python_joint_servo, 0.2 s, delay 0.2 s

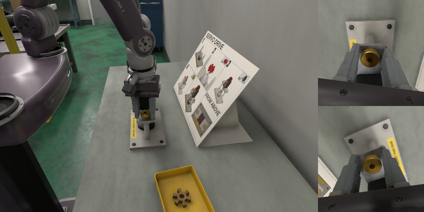R joints -22 21 33 101 0 26 -55, 386 -60 121, -1 0 -100, -97 24 1, 38. L joints -16 21 32 103 0 25 -87, 392 96 123, -1 0 -100, 97 -23 -1, 38. Torso joints 788. Base. Camera 379 -579 489, 8 83 -55, 99 -12 -4
right.servo_j([-0.377, 0.359, 0.582, 1.760, 0.001, 0.450, -0.955])
right.gripper.move(0.038)
left.servo_j([-0.275, 0.359, 0.557, 1.805, -0.008, 0.428, -1.523])
left.gripper.move(0.038)
torso.move(0.788)
base.move(0.000, 0.000, 0.000)

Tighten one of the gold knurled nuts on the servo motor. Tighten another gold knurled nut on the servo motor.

right.servo_j([-0.377, 0.372, 0.574, 1.743, 0.001, 0.460, -1.898])
left.servo_j([-0.285, 0.348, 0.566, 1.817, -0.007, 0.419, -0.575])
